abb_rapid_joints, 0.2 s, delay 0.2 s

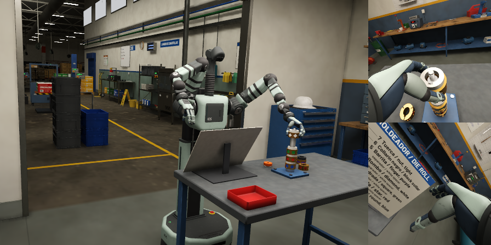R joints 161 -16 -66 129 -59 -17 -21, 385 -350 295, 0 0 -100, 100 0 0, 81, tips 13 -10 103, 18 89 104, 3 90 105, -11 90 102. L joints 147 33 19 108 17 8 19, 602 224 231, 31 -52 -80, -86 -51 0, 53, tips 12 -3 105, 19 -68 105, 5 -69 105, -8 -36 47. Torso joints 678. Base. Camera 1774 -1181 546, -85 50 -16, 49 87 5
T_ROB_R: MoveAbsJ [161.1,-16.1,-66.2,129.1,-59.3,-17.2,-20.8], vmax, fine, tool0;
T_ROB_R: g_MoveTo 80.6;
T_ROB_R: Set_thumb [12.5,-10.3,103.3];
T_ROB_R: Set_index [17.7,89.0,104.3];
T_ROB_R: Set_middle [3.3,89.6,105.3];
T_ROB_R: Set_ring [-10.5,89.9,102.2];
T_ROB_L: MoveAbsJ [147.1,33.5,18.9,108.1,17.3,8.5,19.0], vmax, fine, tool0;
T_ROB_L: g_MoveTo 52.5;
T_ROB_L: Set_thumb [11.8,-3.0,105.2];
T_ROB_L: Set_index [19.3,-67.7,105.2];
T_ROB_L: Set_middle [5.0,-68.6,105.1];
T_ROB_L: Set_ring [-8.1,-35.6,46.7];
Set_torso [677.9];
Set_base [0.0,0.0,0.0];

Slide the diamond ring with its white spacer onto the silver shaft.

T_ROB_R: MoveAbsJ [161.1,-16.1,-66.3,129.2,-59.3,-17.2,-20.9], vmax, fine, tool0;
T_ROB_L: MoveAbsJ [141.7,34.0,18.1,108.9,14.0,14.0,17.3], vmax, fine, tool0;
T_ROB_L: g_MoveTo 37.6;
T_ROB_L: Set_thumb [13.6,-31.2,101.8];
T_ROB_L: Set_index [18.9,-53.2,102.2];
T_ROB_L: Set_middle [4.5,-53.0,100.7];
T_ROB_L: Set_ring [-8.1,-35.2,47.0];
Set_base [-0.2,0.1,0.0];
